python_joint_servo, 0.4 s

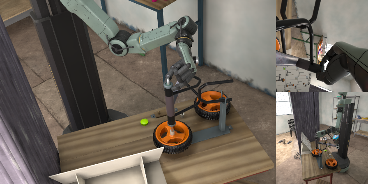R joints -39 34 84 -67 -94 -10, 669 186 1054, 9 -88 -47, 100 10 1, 13, tips 19 34 148, 21 78 150, 8 54 76, -14 51 68. Torso joints 657. Base. Camera 1581 -362 1959, -69 30 -66, 49 86 -12
arm.servo_j([-0.683, 0.587, 1.471, -1.174, -1.645, -0.178])
arm.gripper.move(0.013)
arm.move_thumb(0.019, 0.034, 0.148)
arm.move_index(0.021, 0.078, 0.150)
arm.move_middle(0.008, 0.054, 0.076)
arm.move_ring(-0.014, 0.051, 0.068)
torso.move(0.657)
base.move(0.000, 0.000, 0.000)

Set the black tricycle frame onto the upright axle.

arm.servo_j([-0.675, 0.580, 1.480, -1.171, -1.645, -0.186])
arm.gripper.move(0.019)
arm.move_thumb(0.018, 0.028, 0.148)
arm.move_index(0.020, 0.083, 0.150)
base.move(0.000, 0.000, -0.001)
